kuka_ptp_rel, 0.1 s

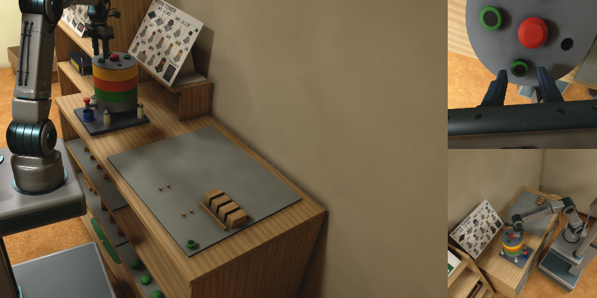R joints -60 23 -9 82 3 75 22, 378 424 307, 1 0 -100, 48 -88 0, 42. Torso joints 447. Camera 21 -1099 942, 45 69 -57, 87 -48 11

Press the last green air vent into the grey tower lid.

PTP_REL {A1 1.05, A2 -2.63, A3 -0.39, A4 3.19, A5 -0.29, A6 -0.56, A7 -1.01}
